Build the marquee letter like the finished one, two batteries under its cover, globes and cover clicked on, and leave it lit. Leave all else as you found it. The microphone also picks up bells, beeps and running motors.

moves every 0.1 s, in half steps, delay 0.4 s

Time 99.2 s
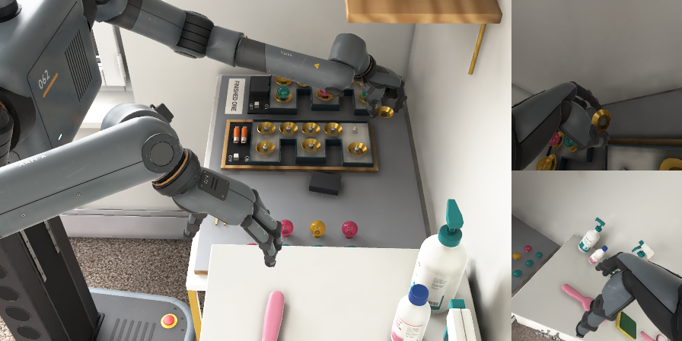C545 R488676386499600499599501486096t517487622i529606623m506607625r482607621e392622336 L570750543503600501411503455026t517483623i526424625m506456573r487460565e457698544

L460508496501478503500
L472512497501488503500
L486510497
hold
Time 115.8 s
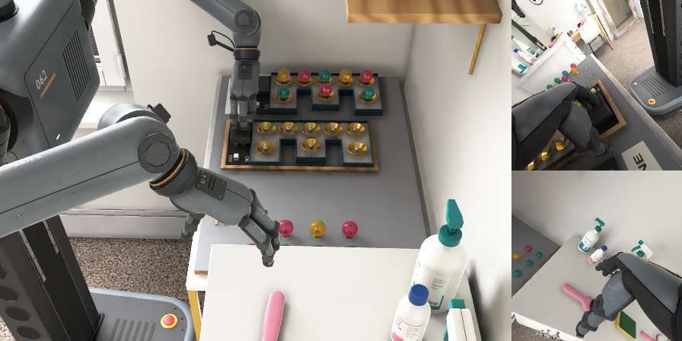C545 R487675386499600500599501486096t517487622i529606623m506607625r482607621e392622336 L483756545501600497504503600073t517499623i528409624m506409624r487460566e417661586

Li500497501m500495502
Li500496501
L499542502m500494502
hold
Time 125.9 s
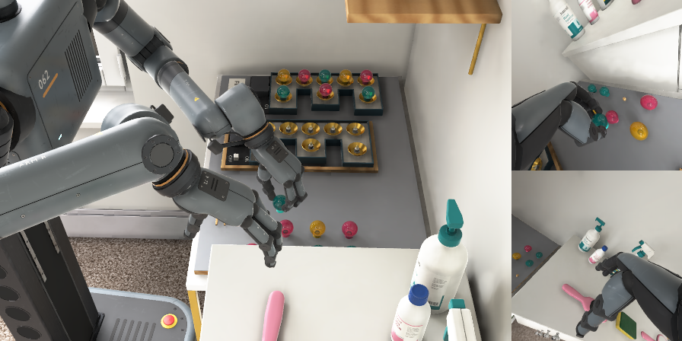C545 R488676386499600500599501486096t517487622i529606623m506607625r482607621e392622336 L506746465501600500418501557023t516472623i525433624m506433624r487459558e431710549

L491502603500506500500
L491502598500506500500
L491500594502506501500
L492500583502504501500
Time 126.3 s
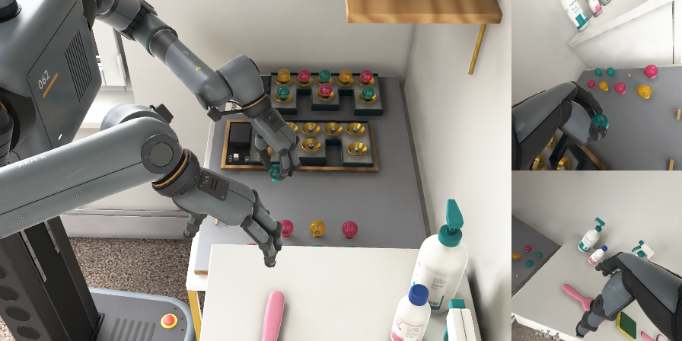C545 R488676386499600500599501486096t517487622i529606623m506607625r482607621e392622336 L504746490500600500421500562023t517472623i525433624m506433624r487458557e422699566

L494504571500504500500
L496508554
L497510537
L498510521502500501500
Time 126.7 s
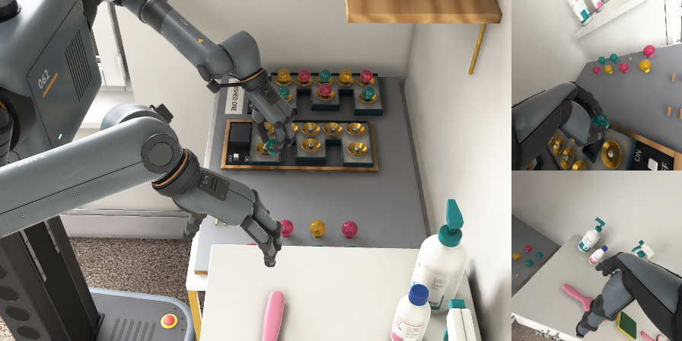C545 R488676386499600500599501486096t517487622i529606623m506607625r482607621e392622336 L502746511500600500425500566023t517472623i525433624m506433624r487458557e414683579

L499504511
hold
hold
hold
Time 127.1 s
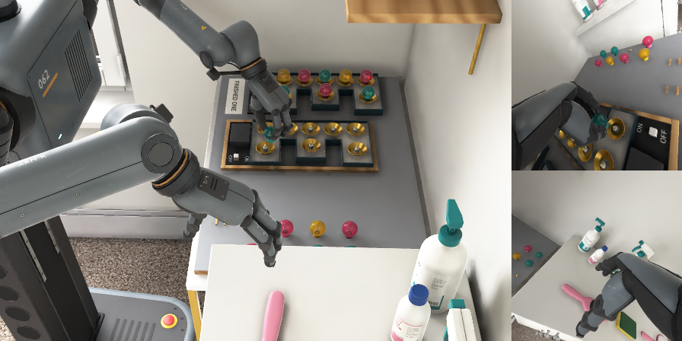C545 R488676386499600499599501486096t517487622i529606623m506607625r482607621e392622336 L501748521500600500426501567023t517472623i525433624m506433624r487458557e411674583

hold
L499502497
L496502496
L492502494
L489504495
L489504495
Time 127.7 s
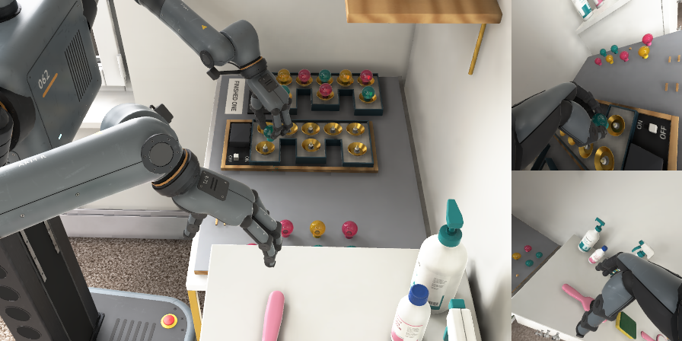C545 R488676386499600499599501486096t517487622i529606623m506607625r482607621e392622336 L501748522500600500426500567023t517472623i525433624m506433624r487458557e411673583

L492504494
L494504495
L493508496
L495510497
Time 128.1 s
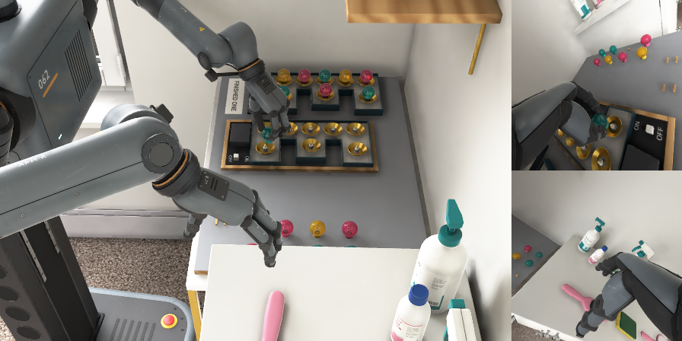C545 R488676386499600499599501486096t517487622i529606623m506607625r482607621e392622336 L500748521500600500426500567023t517472623i525433624m506433624r487458557e410674583

L496510498
L498510499
L500510500
L502510501
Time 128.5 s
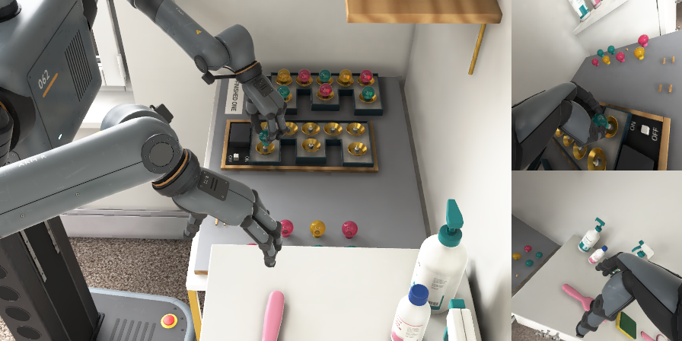C545 R488676386499600499599501486096t517487622i529606623m506607625r482607621e392622336 L498750520500600500426500567023t517472623i525433624m506433624r487458557e409675582

L500512500
L500512500
L500510500t504479494r500499499
L500510500
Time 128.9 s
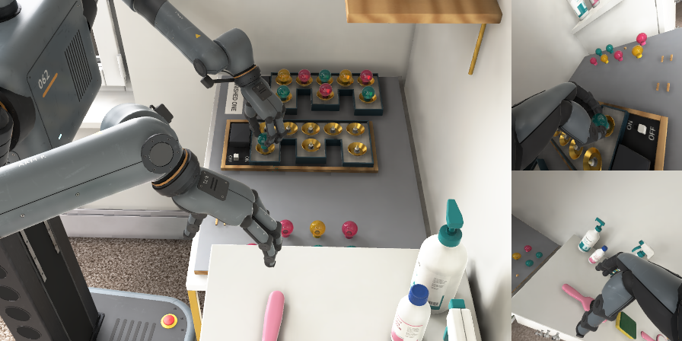C545 R488676386499600499599501486096t517487622i529606623m506607625r482607621e392622336 L498752520500600500426500567023t517472623i525433624m506433624r487458557e408677582

L498510499
L498516499
L500520500
L497524501
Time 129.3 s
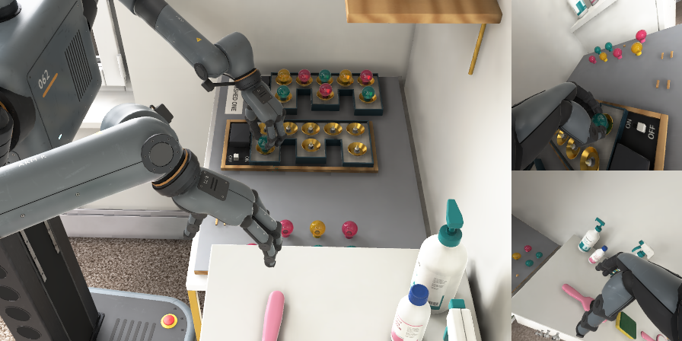C545 R488676386499600499599501486096t517487622i529606623m506607625r482607621e392622336 L498754520500600500426500567023t517472623i525433624m506433624r487458557e408678581

L497528501t502478493
R506502501 L497532501
L504502502500500500500
hold
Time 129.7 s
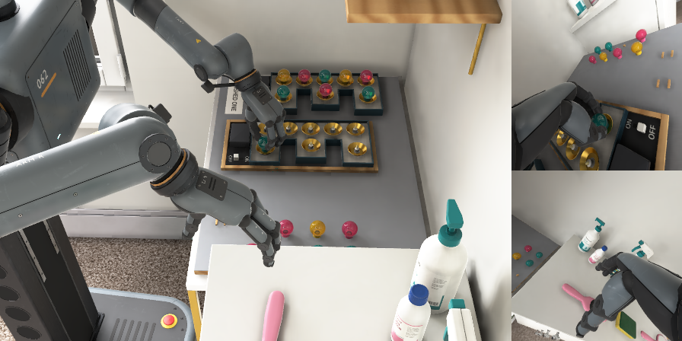C545 R487676386499600499599501486096t517487622i529606623m506607625r482607621e392622336 L498755520501600500426501567023t517473623i525434624m506433624r486457556e408679581

hold
hold
hold
hold
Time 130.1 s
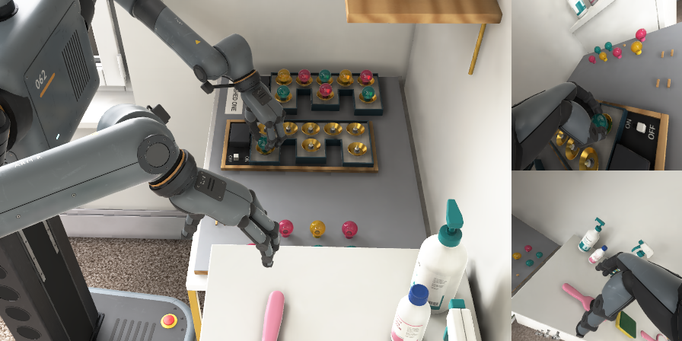C545 R487676386499600500599501486096t517487622i529606623m506607625r482607621e392622336 L498755520501600501426501567023t517473623i525434624m506433624r486457556e408679581

Lt502482495i499508498m500507498
L503502499t500493498i500503499m500503499
L503500499t500501500i500499500m500499500
L503498499t500501500i500499500m500499500
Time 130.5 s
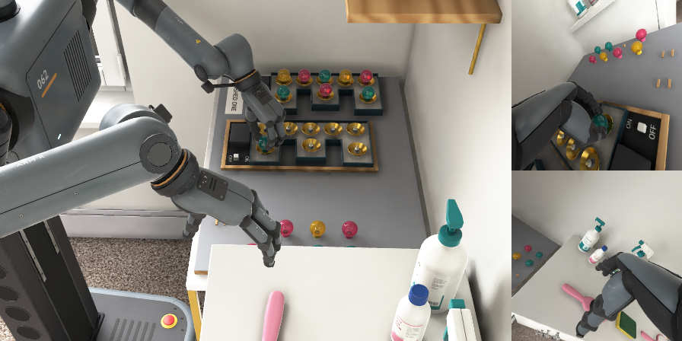C545 R488676386499600499599501486096t517487622i529606623m506607625r482607621e392622336 L498755520502600501426501567023t517474623i525435624m506434624r486457556e408679581

L502494501t500501500i500498500m500498500
L502490501t500501500i500497500m500497500
L501480494t500504500i501494500m500495500r500500501
L498474481t500505500i501494500m500495500r500501505
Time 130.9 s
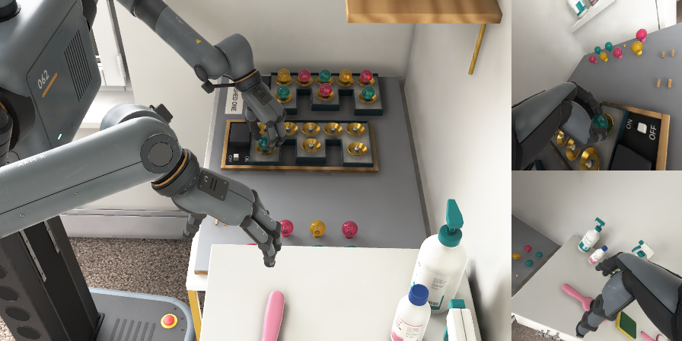C545 R488676386499600499599501486096t517487622i529606623m506607625r482607621e392622336 L498755520501600501426501567026t517476623i525434624m506433624r486457556e408679581

R500500500 L495476457500504500500t500504500m500496500r500503506
L495484435500506500500i500497500r500502507
L494492419500508500500m500498500r500501505
L494496405499508502500r500500504
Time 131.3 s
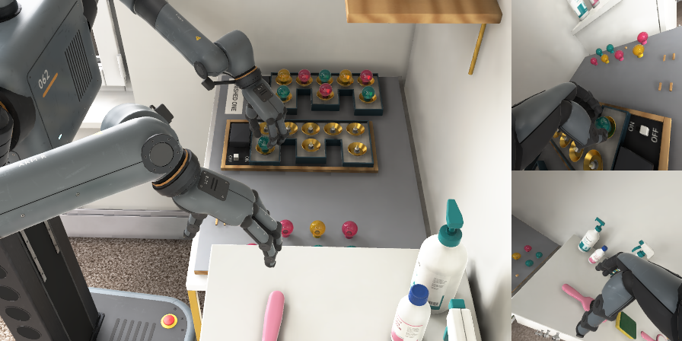C545 R488676386499600499599501486096t517487622i529606623m506607625r482607621e392622336 L499751519502600500426501567033t517479623i526429624m506429624r486457557e408678581

L492498400499508502500
L492500400500510500500
L491500397500510500500t500499500
L492500400500508500500
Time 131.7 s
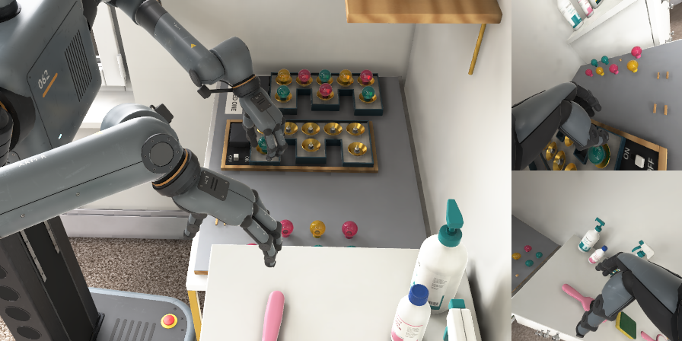C545 R488676386499600499599501486096t517487622i529606623m506607625r482607621e392622336 L497749507502600501428501570039t517481623i526426624m506426624r487460564e411684579

L492500409500508500500
L493502416498508499500
L493506429498508499500
L495510444500506500500
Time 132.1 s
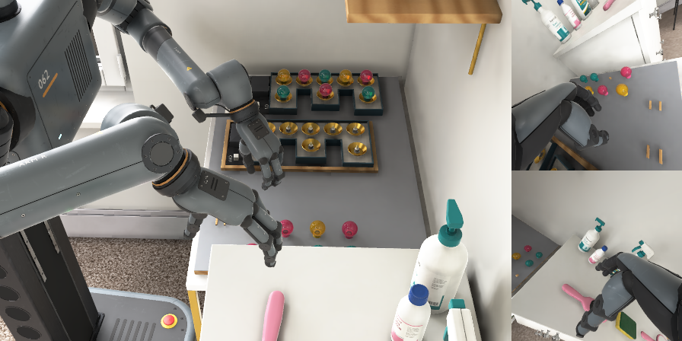C545 R488676386499600499599501486096t517487622i529606623m506607625r482607621e392622336 L495749482501600501434500575039t517481623i526425624m506425624r487460566e419697569

L496516462
L497518479
L499512493
hold
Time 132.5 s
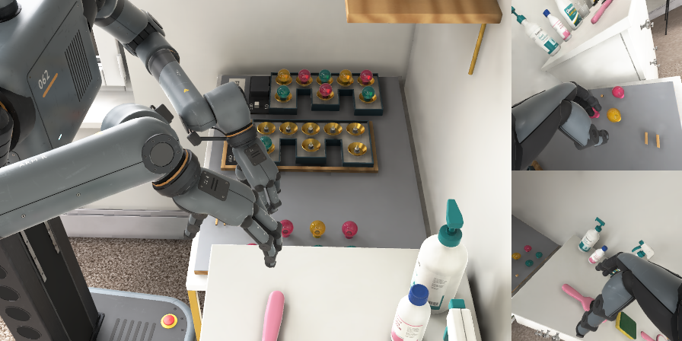C545 R488676386499600499599501486096t517487622i529606623m506607625r482607621e392622336 L494750465501600501438500578039t517481623i526425624m506425624r487460566e426705558

hold
L500500500
hold
hold
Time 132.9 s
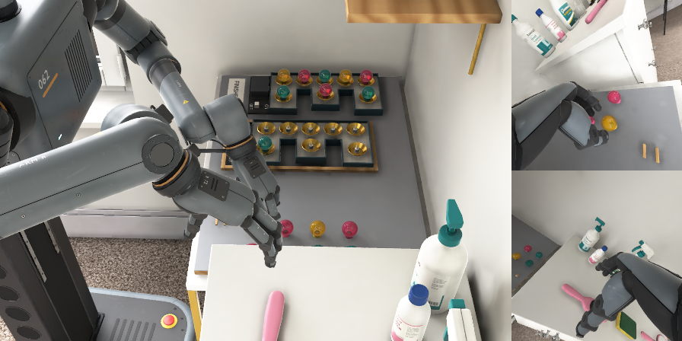C545 R488676386499600499599501486096t517487622i529606623m506607625r482607621e392622336 L494752461501600501438500579039t517481623i526425624m506425624r487460566e428708554

hold
L495514497t500504500i500497500m500497500
L487528494
L489532495
L496526498
L500516500499502502500
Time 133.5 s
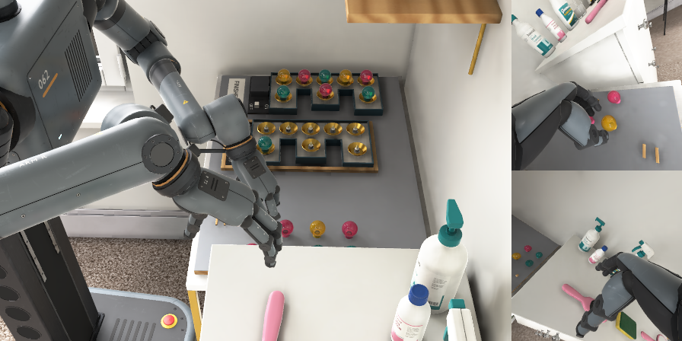C545 R488676386499600499599501486096t517487622i529606623m506607625r482607621e392622336 L494753461501600501438500579039t517481623i526425624m506425624r487460566e428708554

hold
hold
hold
Lt500496500i500502500m500502500
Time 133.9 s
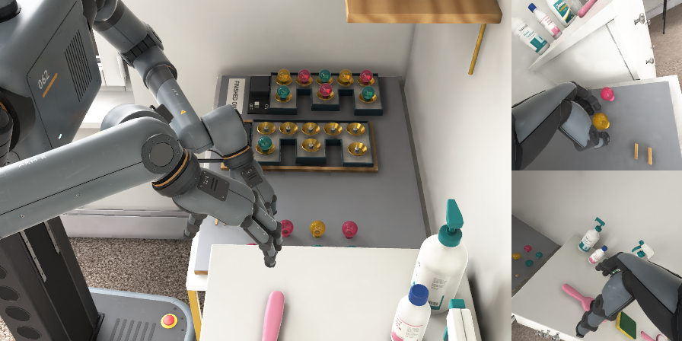C545 R488676386499600499599501486096t517487622i529606623m506607625r482607621e392622336 L492758460501600501438500579045t517484623i526423624m506422624r487460566e426710552

Lt500491500i499508500m500508500
Lt500488500i499511500m500511500
Lt500490500i499510500m500511500
Lt500496499i500501500m500501500
Lt501489497i500503499m500503498r500500498
Lt502480494i499508498m500507497r500500497
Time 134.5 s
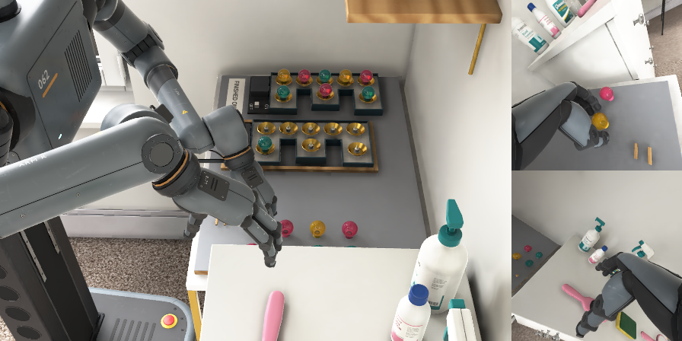C545 R488676386499600499599501486096t517487622i529606623m506607625r482607621e392622336 L492759460500600500439500579043t517483623i526424624m506423624r487460566e426709553

Lt502480494i499510497m500509496
L500496500t502481494i499512497m500511496r500500497
L500480500r500500497
L501460503500498500500t502481494
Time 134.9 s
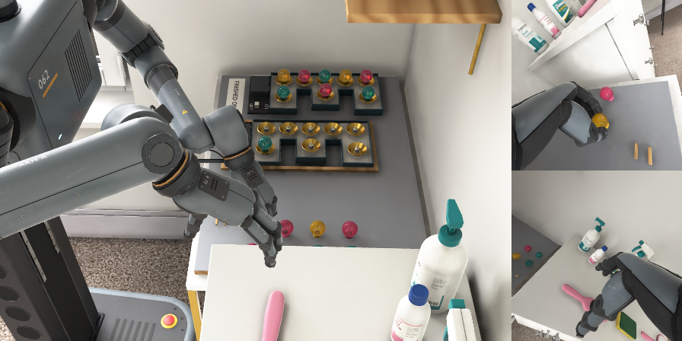C545 R488676386499600499599501486096t517487622i529606623m506607625r482607621e392622336 L492759460500600500439500579025t517473623i526431624m506431624r487459566e426709553

L503440513500494500500m500511497r500500497
L506430528500490500500
L514440558500486500500
L522462587500482500500t503480494r500499498
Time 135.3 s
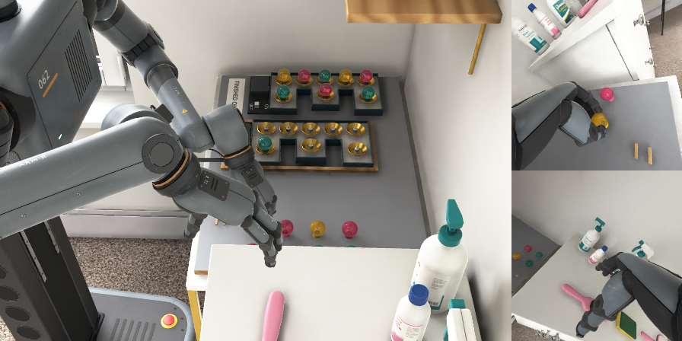C545 R488676386499600499599501486096t517487622i529606623m506607625r482607621e392622336 L492757460500600500439500579023t517471623i525432624m506432624r487459562e426709553

L524482604500480500500
L524494608500480500500
L522500609500480500500r500499499
L519502610500482500500
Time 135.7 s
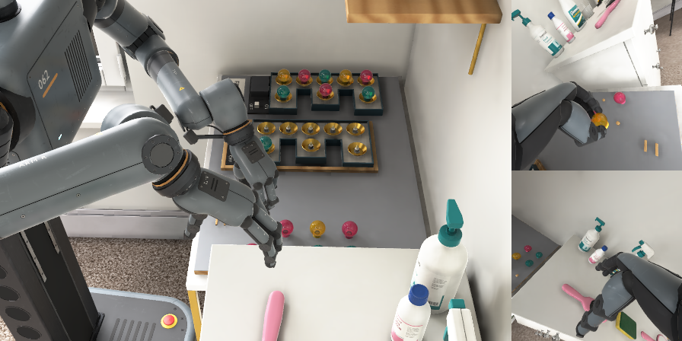C545 R488676386499600500599501486096t517487622i529606623m506607625r482607621e392622336 L493744467500600500433500575022t516472623i525432624m506432624r487459559e426706558

L514502610500482500500
L512500611502480501500e450460529
L507500611502480501500
L505500612501480498500
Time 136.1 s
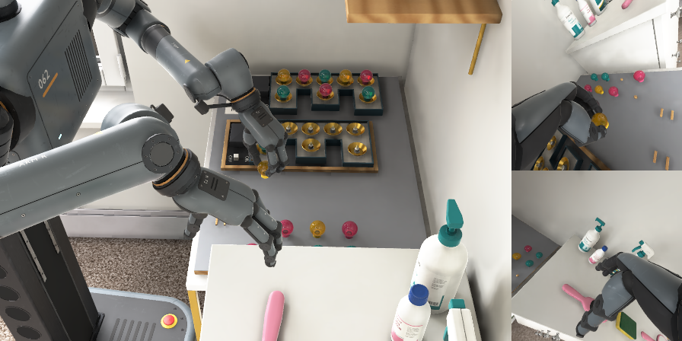C545 R488676386499600500599501486096t517487622i529606623m506607625r482607621e392622336 L499742490501600500423501564022t517472623i525432624m506432624r487458557e417697569

L502502608501482498500
L497504599502482501500
L497512583502484501500
L499520564500488500500
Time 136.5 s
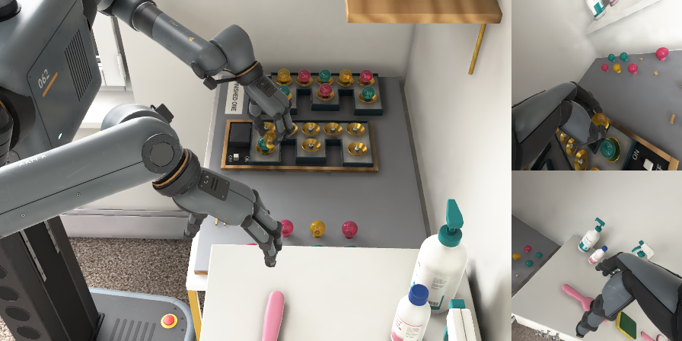C545 R488676386499600500599501486096t517487622i529606623m506607625r482607621e392621336 L501742511500600500416500554022t517472623i525432624m506432624r486458557e406687576

L500528540500492500500
L499528520
L499518506
hold
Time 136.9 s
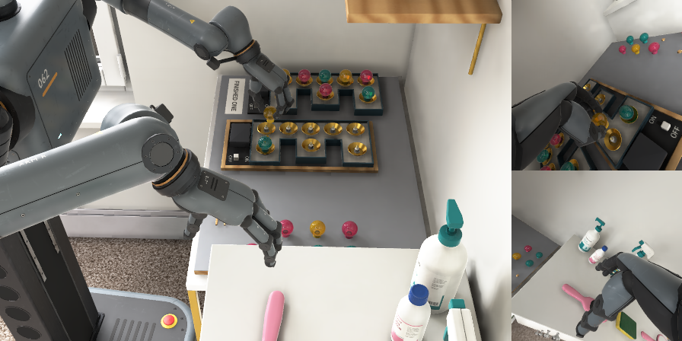C545 R488676386499600500599501486096t517487622i529606623m506607625r482607621e392621336 L501743535501600500409501541022t517472623i525432624m506432624r487458557e397680579

hold
hold
hold
L499500497
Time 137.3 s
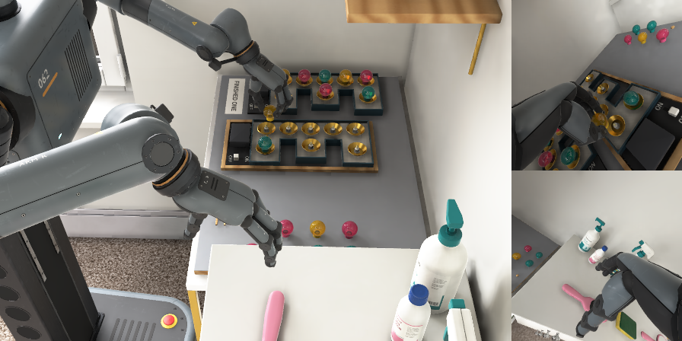C545 R488676386499600499599501486096t517487622i529606623m506607625r482607621e392621336 L501748541501600500407501538022t517472623i525432624m506432624r486458557e396680579

L496502494
L495502493
L493502492
L493504492
L493504492
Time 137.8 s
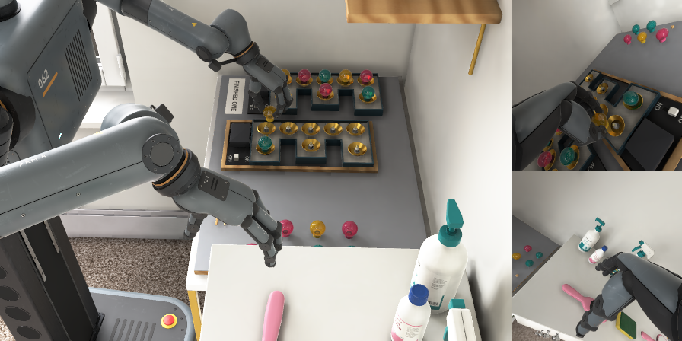C545 R488676386499600499599501486096t517487622i529606623m506607625r482607621e392621336 L501748540501600500407501538022t517472623i525432624m506432624r487458557e396681579

L495504493
L496508496
L496510496
L497510496
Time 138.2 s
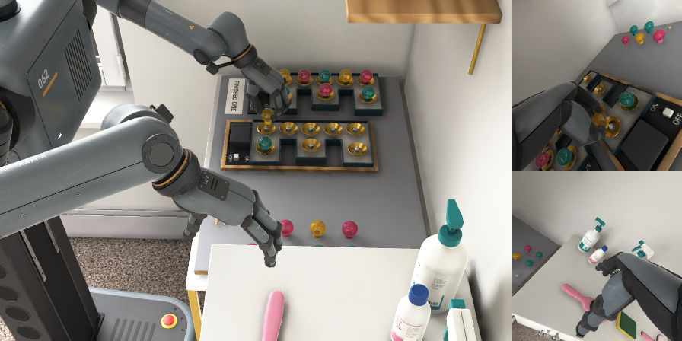C545 R488676386499600499599501486096t517487622i529606623m506607625r482607621e393621336 L499749539501600500407501538022t517472623i525432624m506432624r486458557e395682578

L500510500
L502510501
L500510500
L500510500
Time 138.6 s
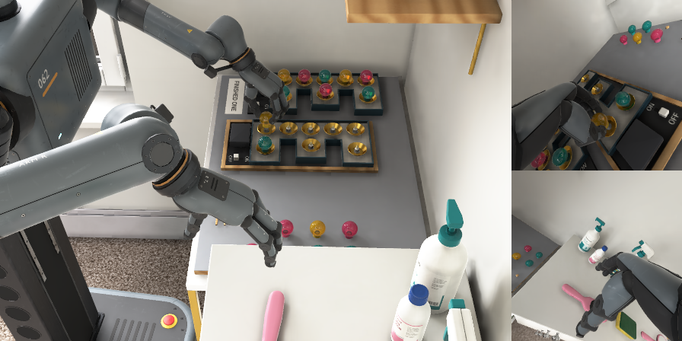C545 R488676386499600499599501486096t517487622i529606623m506607625r482607621e393621336 L498751537501600500407501538022t517472623i525432624m506432624r486458557e394683577

L500512500
L500512500
L500510500
L500510500
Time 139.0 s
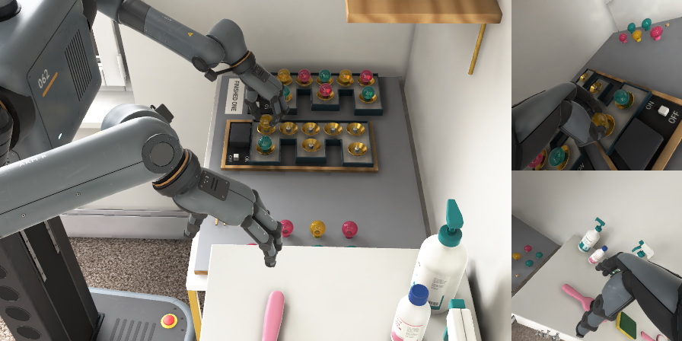C545 R488676386499600499599501486096t517487622i529606623m506607625r482607621e393621336 L499753538501600500407501538022t517472623i525433624m506432624r486458557e394684577

L500514500
L500518500
L500522500
L500526500
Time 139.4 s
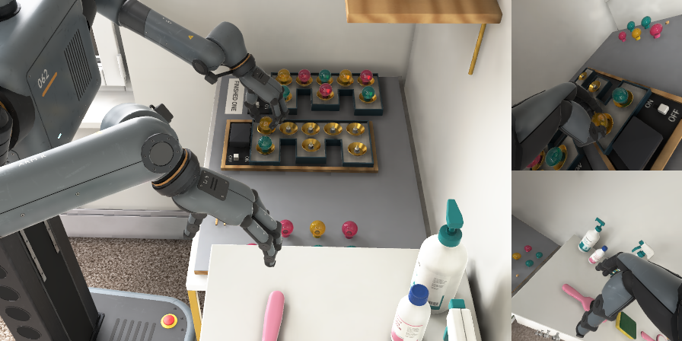C545 R488676386499600499599501486096t517487622i529606623m506607625r482607621e393621336 L499754538501600500407501538022t516472623i525433624m506433624r487458557e394685576

L500530500
L498534499
L504502502499500502500
L504502502499500502500
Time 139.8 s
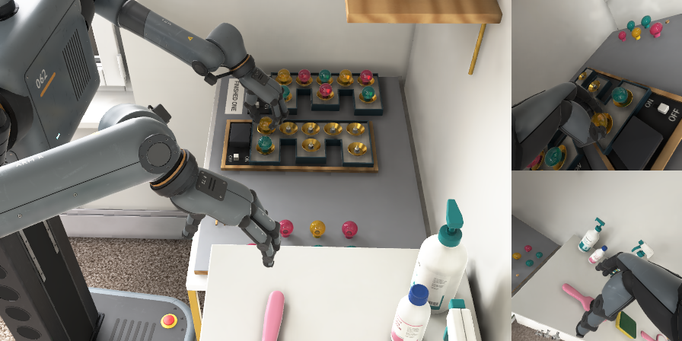C545 R487676386499600500599501486096t517487622i529606623m506607625r482607621e393621336 L499755538502600500407502538023t516473623i525433624m506433624r486458557e394686576

hold
Lt502477493i499508498m500507497r500499499
hold
hold
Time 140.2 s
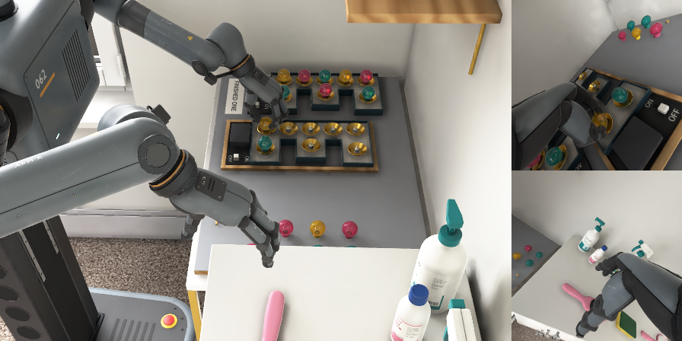C545 R487676386499600500599501486096t517487622i529606623m506607625r482607621e393621336 L499755538501600500407501538023t516472623i525433624m506433624r487458557e395685576

L504504500t502486497i500505499m500505499
Lt500498500i500501500m500501500
L504502502t500501500i500499500m500499500r500501501
L502500501t500501500i500498500m500498500
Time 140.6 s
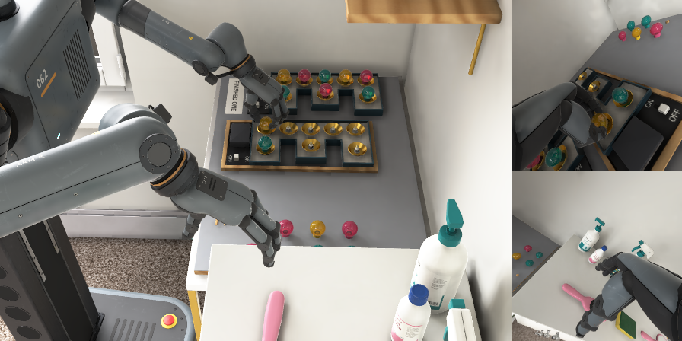C545 R488676386499600499599501486096t517487622i529606623m506607625r482607621e392622336 L499755538501600500407501538023t516473623i525434624m506434624r486457556e395685576

L502496501t500501500i500498500m500497500
R502500501 L500492500t500502500i500497500m500497500
L500480491t500505500i500495500m500494500r500501502
L500472478i500495500r500501505
R500500500 L498474450500502500500i500496500r500501505
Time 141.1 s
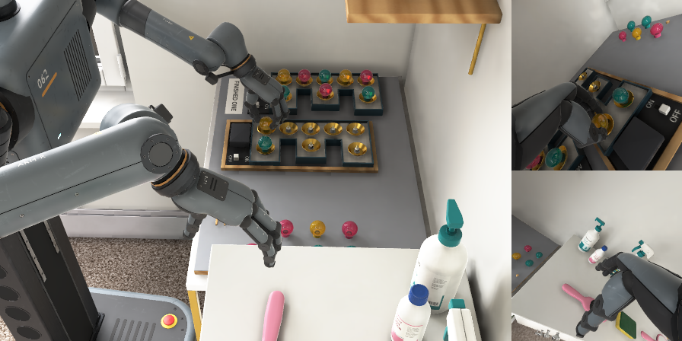C545 R488676386499600499599501486096t517487622i529606623m506607625r482607621e392622336 L499755537501600500407501538027t516476623i525433624m506433624r486457557e395685576

L496484422500504500500t501501500r500501506
L497492403500506500500m500499500r500501505
L496498391500506500500i500499500
L495500388500506500500r500500502
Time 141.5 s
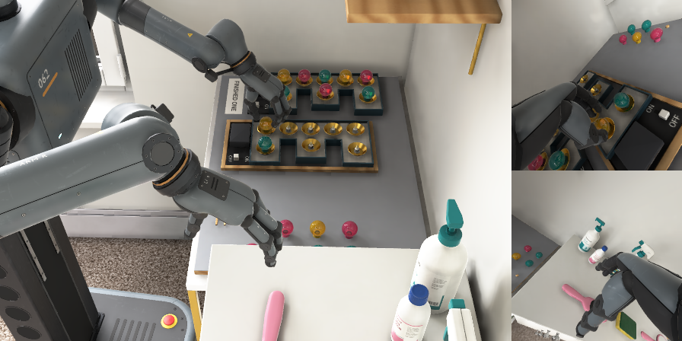C545 R488676386499600499599501486096t517487622i529606623m506607625r482607621e393622336 L499751535502600500408501538036t516480623i526428624m506427624r487459559e395685576

L495500388500508500500
L493500389500508500500
L491500388500506500500
R498500499 L491498388498506499500
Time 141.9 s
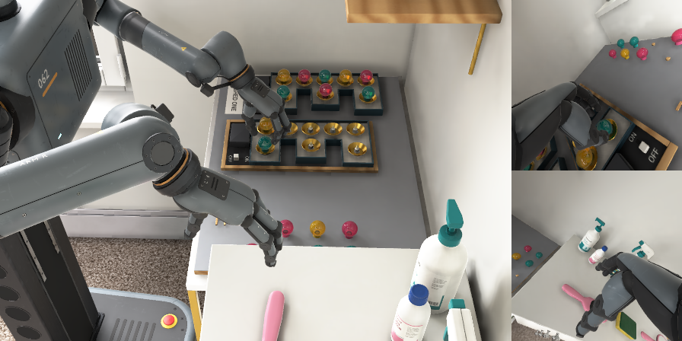C545 R488676386499600499599501486096t517487622i529606623m506607625r482607621e393622336 L498749516501600500409501541039t517481623i526426624m506426624r487460566e398694571

L490498390498506499500
L488500389500508500500
L488500389499508502500
L490500394499506502500
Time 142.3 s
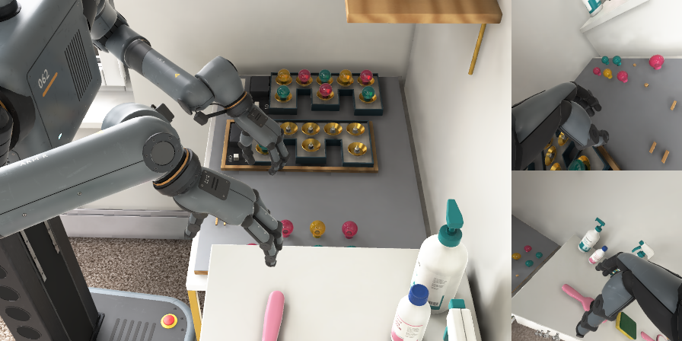C545 R488676386499600499599501486096t517487622i529606623m506607625r482607621e393622336 L497749492501600501411501546039t517481623i526426624m506426624r487460566e406705560

L488500403500504500500
L490502417498504499500
L492508431498504499500
L494514454
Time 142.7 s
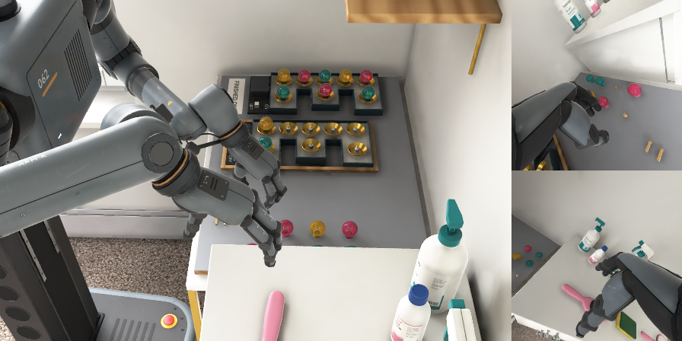C545 R488676386499600499599501486096t517487622i529606623m506607625r482607621e393621336 L495749468501600500413501550039t517481623i526426624m506426624r487460566e415714547

L497516474500502500500
L498512490
hold
hold
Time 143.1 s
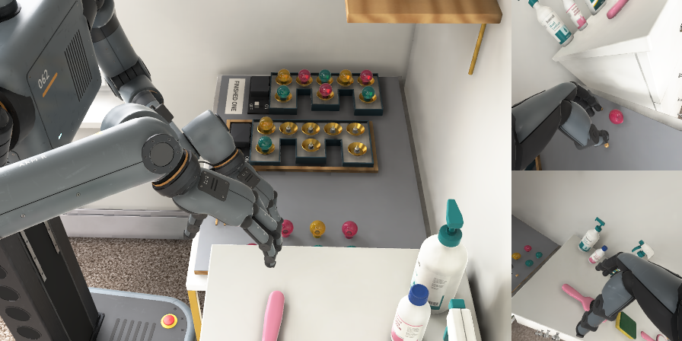C545 R488676386499600499599501486096t517487622i529606623m506607625r482607621e393621336 L493750449501600500415501552039t517481623i526426624m506426624r487460566e420719534

R500500500 L500500500
hold
hold
hold
